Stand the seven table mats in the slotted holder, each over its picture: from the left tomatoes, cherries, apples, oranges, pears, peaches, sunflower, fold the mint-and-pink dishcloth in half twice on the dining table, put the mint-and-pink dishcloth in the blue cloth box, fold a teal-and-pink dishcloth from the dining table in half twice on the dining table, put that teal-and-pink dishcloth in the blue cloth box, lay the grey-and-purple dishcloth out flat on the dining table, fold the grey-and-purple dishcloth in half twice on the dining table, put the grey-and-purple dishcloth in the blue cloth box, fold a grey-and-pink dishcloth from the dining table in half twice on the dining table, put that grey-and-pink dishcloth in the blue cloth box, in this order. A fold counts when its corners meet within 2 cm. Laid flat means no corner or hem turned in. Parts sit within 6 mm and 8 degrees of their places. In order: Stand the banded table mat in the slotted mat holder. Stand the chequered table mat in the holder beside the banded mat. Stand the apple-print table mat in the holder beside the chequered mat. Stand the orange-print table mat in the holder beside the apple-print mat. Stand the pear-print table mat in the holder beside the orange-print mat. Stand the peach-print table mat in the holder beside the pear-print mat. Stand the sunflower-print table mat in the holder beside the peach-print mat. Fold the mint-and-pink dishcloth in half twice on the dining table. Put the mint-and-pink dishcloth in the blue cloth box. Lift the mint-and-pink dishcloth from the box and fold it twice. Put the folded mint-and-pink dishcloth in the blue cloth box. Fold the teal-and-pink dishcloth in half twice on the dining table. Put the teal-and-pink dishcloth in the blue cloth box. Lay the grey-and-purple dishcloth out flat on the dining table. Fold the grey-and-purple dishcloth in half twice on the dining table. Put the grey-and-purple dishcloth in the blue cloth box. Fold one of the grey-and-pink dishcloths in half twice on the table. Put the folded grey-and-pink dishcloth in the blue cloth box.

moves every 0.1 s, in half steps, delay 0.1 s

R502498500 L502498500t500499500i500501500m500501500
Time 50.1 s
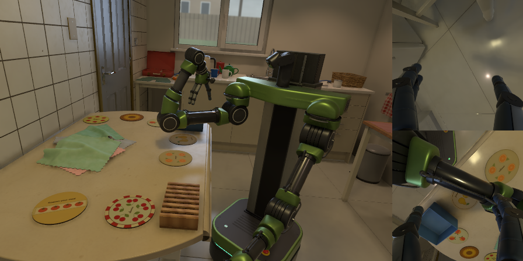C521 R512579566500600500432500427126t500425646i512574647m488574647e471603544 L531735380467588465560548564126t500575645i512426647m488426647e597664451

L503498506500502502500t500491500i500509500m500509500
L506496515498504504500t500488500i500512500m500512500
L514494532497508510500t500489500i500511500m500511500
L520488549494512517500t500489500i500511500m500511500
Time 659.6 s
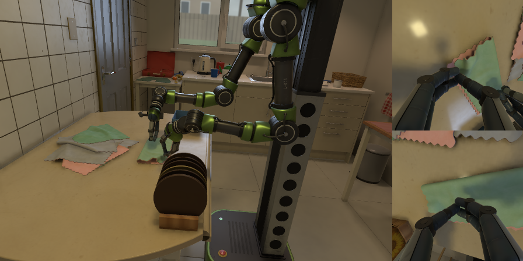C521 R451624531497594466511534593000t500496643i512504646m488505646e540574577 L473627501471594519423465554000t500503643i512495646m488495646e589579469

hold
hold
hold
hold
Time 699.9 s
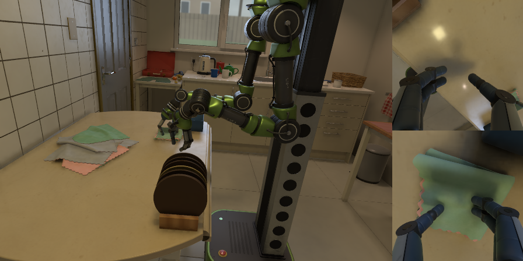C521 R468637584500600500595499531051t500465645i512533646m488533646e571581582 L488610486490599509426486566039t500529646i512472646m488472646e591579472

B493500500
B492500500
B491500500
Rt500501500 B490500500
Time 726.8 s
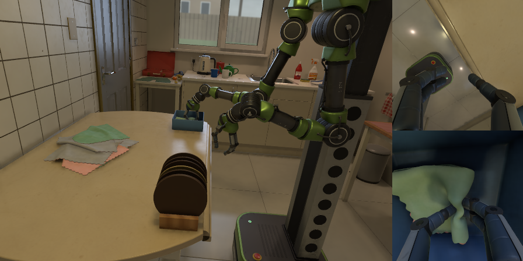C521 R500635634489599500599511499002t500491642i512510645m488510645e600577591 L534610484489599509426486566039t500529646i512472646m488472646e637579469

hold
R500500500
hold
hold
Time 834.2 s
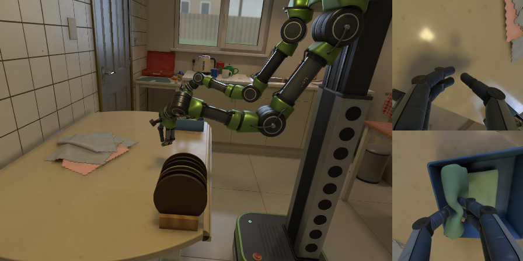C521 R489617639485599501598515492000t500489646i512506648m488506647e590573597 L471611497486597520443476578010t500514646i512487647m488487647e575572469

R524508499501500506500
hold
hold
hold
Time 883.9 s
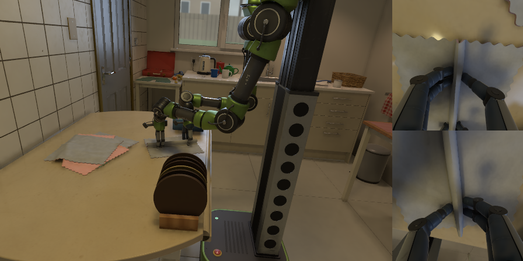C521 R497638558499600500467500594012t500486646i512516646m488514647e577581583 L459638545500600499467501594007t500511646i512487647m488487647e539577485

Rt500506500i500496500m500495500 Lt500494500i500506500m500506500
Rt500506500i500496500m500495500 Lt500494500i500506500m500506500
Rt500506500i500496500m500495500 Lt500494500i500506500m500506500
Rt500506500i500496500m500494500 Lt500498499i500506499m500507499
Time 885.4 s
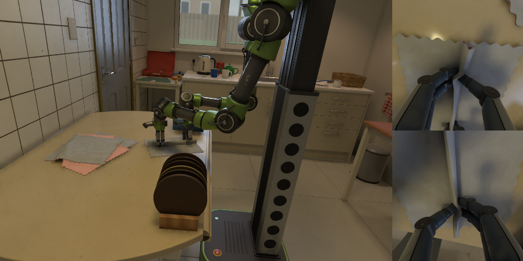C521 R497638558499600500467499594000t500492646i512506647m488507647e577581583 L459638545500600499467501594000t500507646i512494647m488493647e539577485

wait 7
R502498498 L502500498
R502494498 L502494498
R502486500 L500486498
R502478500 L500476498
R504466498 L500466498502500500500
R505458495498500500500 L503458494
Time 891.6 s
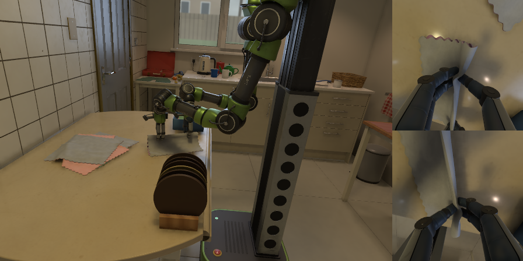C521 R496628558500600500471500596000t500492646i512506647m488507647e577581583 L459628544500600499465501594000t500507646i512494647m488493647e540577485

R493524525500504500500 L491522525
R493522523500504500500 L493520523
R493522521500504500500 L493522521
R494520519500504500500 L494520519
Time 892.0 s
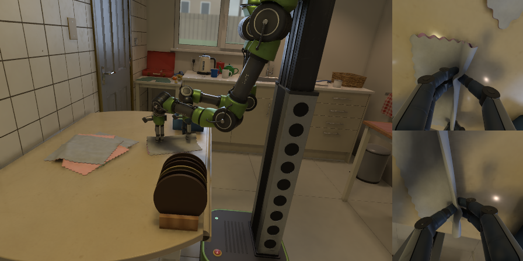C521 R495632563500600499473501596000t500492646i512506647m488507647e576581582 L458632549500600499465501594000t500507646i512494647m488493647e537576487

R496520518502504500500 L494518515
R496516514502504500500 L497516512
R499514510 L499514510
R499510508500504500500 L499510508
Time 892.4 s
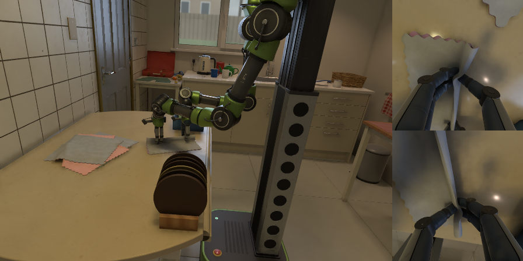C521 R494636566500600500475500597000t500492646i512506647m488507647e576581582 L457636551500600500465501594000t500507646i512494647m488493647e536576489

R499508506 L499508506
L500504504
hold
hold
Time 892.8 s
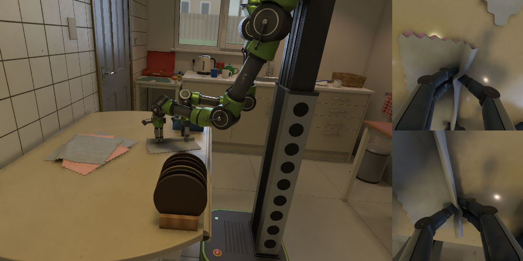C521 R493637566500600500476500597000t500492646i512506647m488507647e576581582 L456637552500600500466500594000t500507646i512494647m488493647e535575489

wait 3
L500500498
hold
hold
R502498504500502500500t500520488i500485492m500485492 L500500502t500479488i500515492m500517491
R499498508500504500500t500500497i500504498m500503498 L499498506t500497495i500499497m500501496
R499498510500506500500t500477500i500524500m500524500 L499498508t500518499i500481500m500482499
R499498510t500470501i500528501m500526501 L499498508t500525500i500475500m500476500
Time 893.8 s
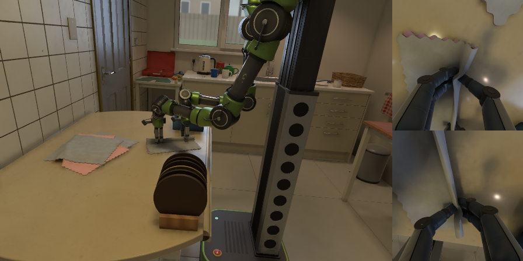C521 R493637567500600500478500598007t500488644i512511646m488512646e576581582 L456637553500600500465500594003t500510644i512491645m488490646e534575490

R499496510500504502500t500469500i500530500m500529500 L499496506t500526501i500475501m500476501
R497496510500504502500t500484500i500517500m500516500 L499496506t500513500i500486500m500487500
R497496508500506500500i500508499 L499496506t500504500i500495500
R497498508t500499500i500502500 L499496506m500499500
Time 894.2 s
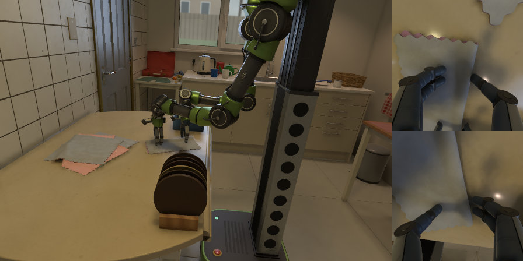C521 R493636569500600499480501598061t500460645i512538647m488538647e576581582 L456637554500600500465500594048t500533645i512468647m488468647e534575491

R497498508500504500500 L497496506
R499498508500504500500
R499496506 L500498504
R500496504 L499498506
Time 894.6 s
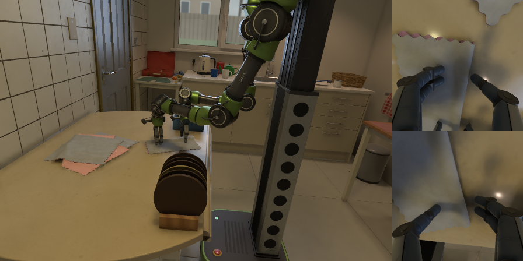C521 R492636571500600499483501599062t500460645i512539647m488539647e575581582 L455636555500600500465500594048t500533645i512468647m488468647e533574491

R500496502502502500500 L499496506
L499496506
R502492500 L500492504
R502486500 L500484502
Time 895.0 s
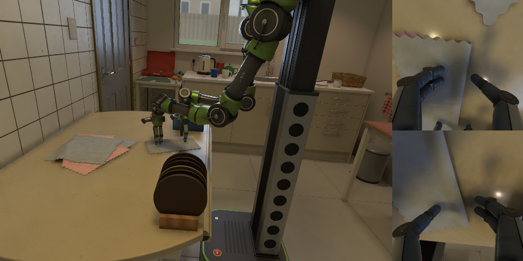C521 R492636571500600500484500599062t500460645i512539647m488539647e575581582 L455636556500600500465500594048t500533645i512468647m488468647e532574492

R502472500 L500470500
R500462500 L500458500
R498454502500504500500 L500450496502498500500
R494450503500508500500 L498446486
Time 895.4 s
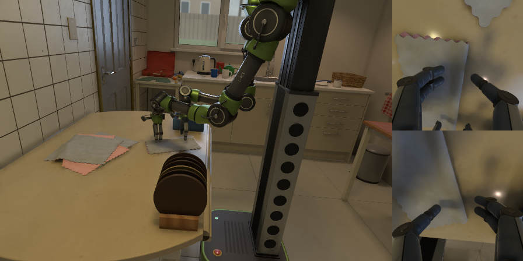C521 R492630571500600500485500599062t500460645i512539647m488539647e575581582 L454630557500600500465500594048t500533645i512468647m488468647e532574492

R485452504500520500500 L493446455502496500500
R479456504500530500500 L489446424504492502500
R473466505500540500500 L484450399504490502500
R471474505500542500500 L483452389506488503500
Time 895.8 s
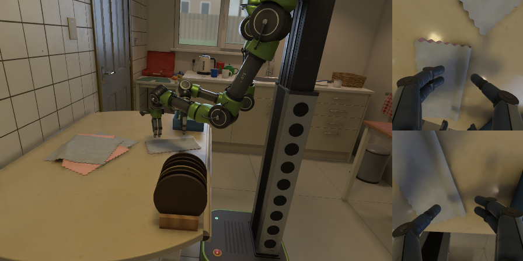C521 R488623572500600500500500600062t500460645i512539647m488539647e573581582 L452621546499600502462498592048t500533645i512468647m488468647e535576487

R469478504500544500500 L484456387506488503500
R464482502500544502500 L484458387506488503500
R456484499500544502500 L486462385506488503500
R446486493500544502500 L486468381504486502500
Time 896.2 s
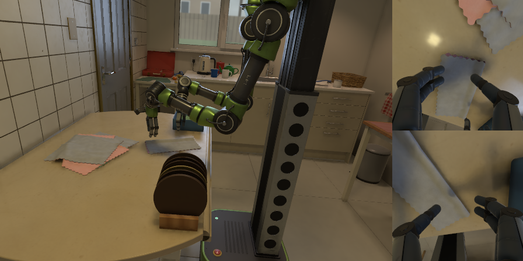C521 R483620573500600500523500597062t500460645i512539647m488539647e571581582 L449614530497600506456494590048t500533645i512468647m488468647e539578480

R433490488500544500500 L489478378506482503500
R422494480500544500500 L491484376506480503500
R410496475500542500500 L493490376505480505500
R407496473500542502500 L494494382505480505500
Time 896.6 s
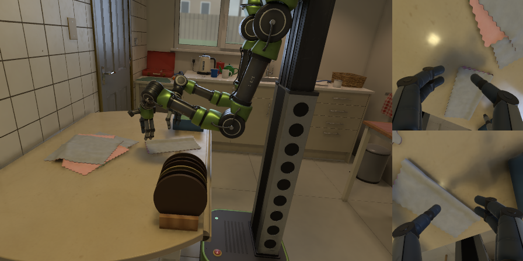C521 R471619571501600500547500588062t500460645i512539647m488539647e562581583 L447610509494599509447489584048t500533645i512468647m488468647e543579475

R403496472500542502500 L495494407503484504500
R403498472500544502500 L498496435502488502500
R404498474500542502500 L500496466
R410498475500540502500
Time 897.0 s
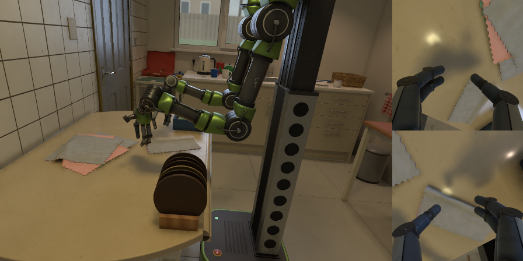C521 R452618566501600499570500571062t500460645i512539647m488539647e549579581 L446610493491599511440486579048t500533645i512468647m488468647e545579472

R428496481500532502500
R449498486500522502500 L502500500500500500500
R475498493
hold
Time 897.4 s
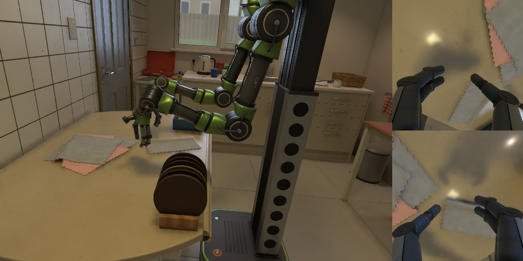C521 R441618563500600499580500559062t500460645i512539647m488539647e541576580 L446610492491599511440486578048t500533645i512468647m488468647e545579472

L502498500
hold
hold
hold
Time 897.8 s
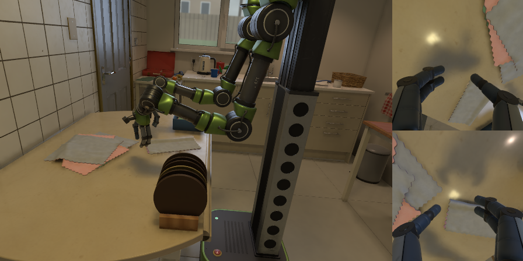C521 R441618563500600499581501559062t500460645i512539647m488539647e541576580 L446610492491599511440486578048t500533645i512468647m488468647e545579472

hold
hold
R502498502
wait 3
R499498510500502500500 L505500511500502500500t500496500i500504500m500504500
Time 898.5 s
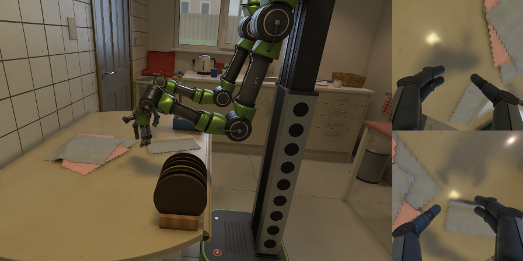C521 R441618563500600499581501559062t500460645i512539647m488539647e541576580 L446610492491599511440486578048t500533645i512468647m488468647e545579472

R497498524500504502500 L509502527498504500500t500495500i500505500m500505500
R490496549500508502500 L516506554496508498500i500505500m500505500
R485494571498510504500 L523510577494510497500i500502500m500502500
R481492586498512504500 L527514596493512495500t500490497i500508498m500508498
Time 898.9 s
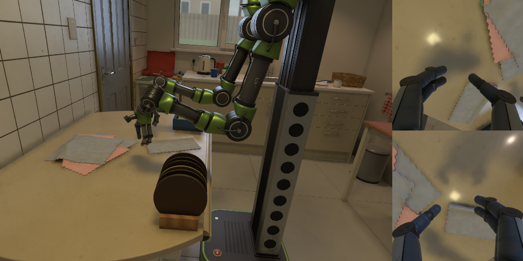C521 R439618570499600499583502556062t500460645i512539647m488539647e540576582 L448611500493599509442488581039t500528645i512473647m488472647e545580473

R481494592498512504500 L528516604493514495500t500496499i500503499m500503499
R480494594498512504500 L529516606493516495500t500490497i500508498m500508498
R480492594499512506500 L529516606492516497500t500504502i500497501m500498501
R479490592499514506500 L529516606492516497500i500497501
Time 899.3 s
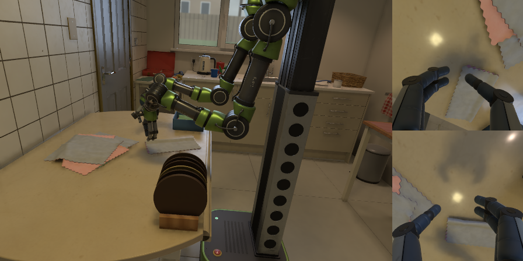C521 R436617586496600497586505550062t500460645i512539647m488539647e538575586 L452614518496600505449494586025t500521643i512478645m488478645e545579477

R481492586500512504500 L529514606493514495500
R486494569498510504500 L531516607493514495500
R490496549 L529516606495514495500
R495496526500504502500 L530520604493516495500
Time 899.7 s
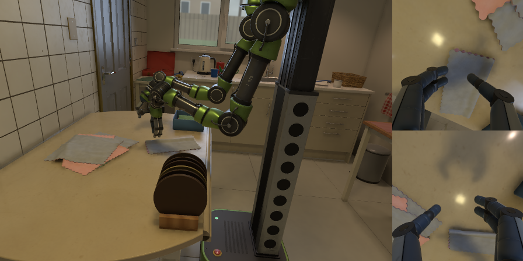C521 R433616599494600496589507545062t500460645i512539647m488539647e536574590 L457617536499600500457500590035t500527646i512475646m488475646e541578482

L526522598493516495500
L524528582493512495500
R502498498 L518532565492510497500
L514538550492508497500
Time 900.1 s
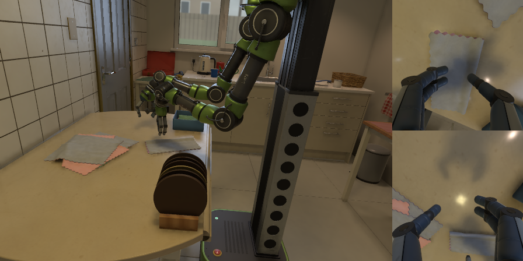C521 R432616600494600496590507544062t500460645i512539647m488539647e535574590 L461622551502600494464506593035t500527646i512474646m488475646e537576489

L511540542492506497500
L510544537492506497500
L508544533492504497500
L505540523494504499500
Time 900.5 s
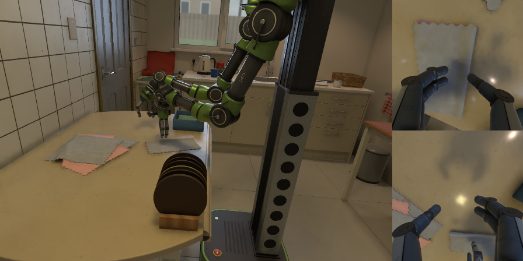C521 R432616600494600497590507544062t500460645i512539647m488539647e535574590 L463629558504599489468512594035t500527646i512474646m488475646e534574494

L505532513
L503528504
L502524500
L502520498
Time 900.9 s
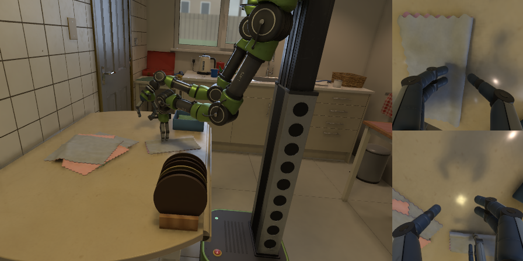C521 R433616600494600497590507544062t500460645i512539647m488539647e535574590 L463635560504599487469513594035t500527646i512474646m488475646e534574495

L500514498
L500510498
L500506498
L502504498
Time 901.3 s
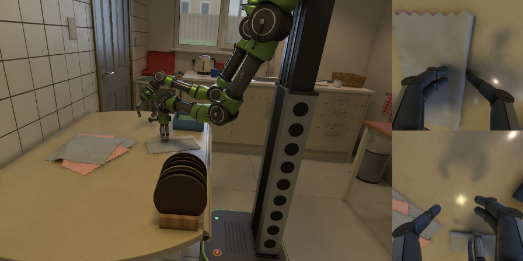C521 R432616600494600497590507544062t500460645i512539647m488539647e535574590 L463637560504599488469513594035t500527646i512474646m488475646e534574496

hold
L502502498
Lt500501500
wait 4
Lt500502500
R500496496
hold
hold
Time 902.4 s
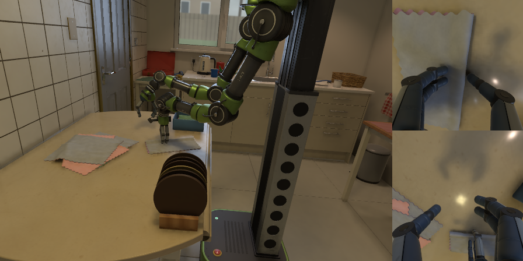C521 R432616600494600497590507544062t500460645i512539647m488539647e535574590 L463638560503599488469512594035t500527645i512474646m488475646e534574495

Lt500502501
hold
Lt500498501i500503500m500504500
L502500500498500498500t500496500i500504500
L502500502496500498500t500495500i500504500m500505500
L502502502t500495500i500504500m500505500
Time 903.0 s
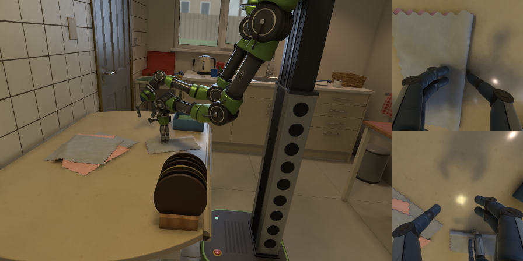C521 R432616600494600497590507544062t500460645i512539647m488539647e535574590 L463637560504599487469513594029t500524645i512478646m488478646e533573496

L502502502494500499500t500495500i500504500m500504500
L502502502494500499500t500498500i500501500m500500501
L502502502494500497500t500494498i500504499m500504499
Lt500486495i500510497m500511497
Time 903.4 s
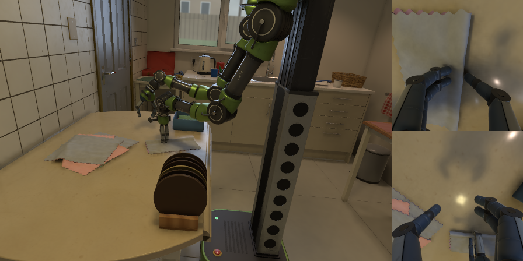C521 R432616600494600497590507544062t500460645i512539647m488539647e535574590 L463638561505599485469516594022t500520645i512481646m488481647e532572498

Lt500479491i500516494m500517493
L500498498t500484493i500513496m500514495
R502498498 Lt500496499i500505499m500505499
Lt500501502i500500502m500501501
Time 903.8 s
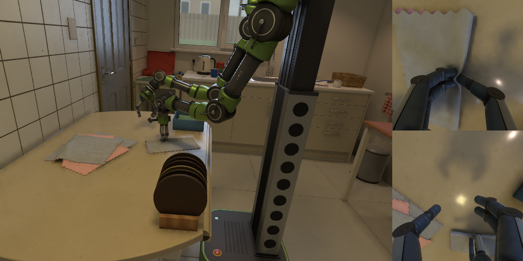C521 R432616600494600497590507544062t500460645i512539647m488539647e535574590 L463638561506599484469517594000t500508642i512491644m488491644e531572498

Lt500503503i500498502m500499501
Lt500503502m500499501
Lt500503502i500498501m500499501
Lt500503502i500498501m500498501
Lt500503502i500498501m500498501
Li500498501
hold
Lm500499501
R504498498t500505500i500495500m500495500
R516498498500496500500t500512500i500488500m500488500 Lt500501500
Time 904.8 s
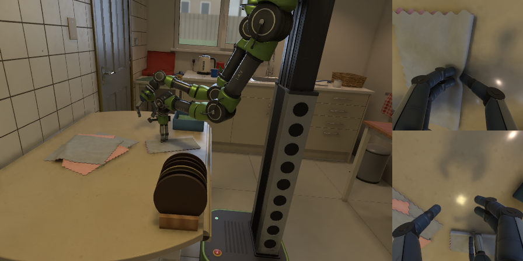C521 R432616600494600497590507544061t500460645i512538647m488538647e535574590 L463638561506599484469517594007t500512645i512488646m488489646e531572498

R534496498500492500500t500512500i500488500m500488500
R565494498500486500500t500504499i500497499m500497499
R589490497502480498500t500511497i500491498m500491498
R609488495502476498500t500503499i500497499m500496499
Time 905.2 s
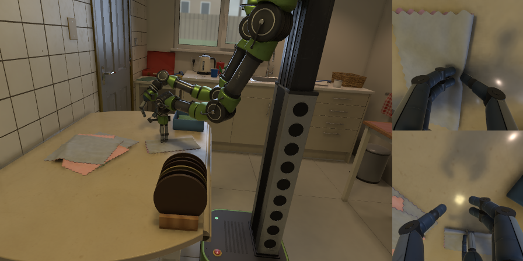C521 R444615600494600497585507552036t500474644i512527646m488526646e542577589 L463638561506599484469517594007t500513645i512488646m488489646e531572498

R616488494502474498500t500511497i500491498m500490498
R620488494500474498500t500497502i500502501m500501501
R620488494500474496500t500505500i500496500m500496500
R622488495500474496500t500495502i500503501m500504501
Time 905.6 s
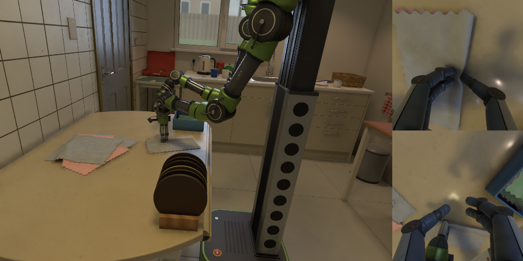C521 R461613599495600496578506563030t500476644i512524646m488523646e558580586 L463638561506599484469517594007t500513645i512488646m488489646e531572498

R620490494502472496500i500502501
R618492488502470498500
R611496483500466498500
R594502471498462498500
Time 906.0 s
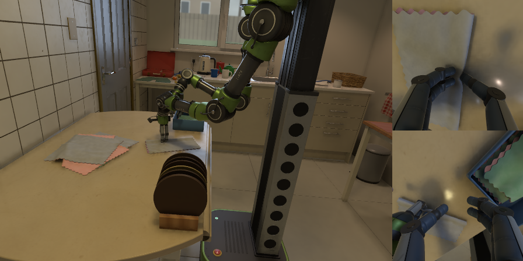C521 R483612597496600497564505577035t500473645i512526647m488525646e572581581 L463638561506599484469517594007t500513645i512488646m488489646e531572498

R575508465498458498500
R557512459498456500500
R546516455498456500500
R538516452496458500500
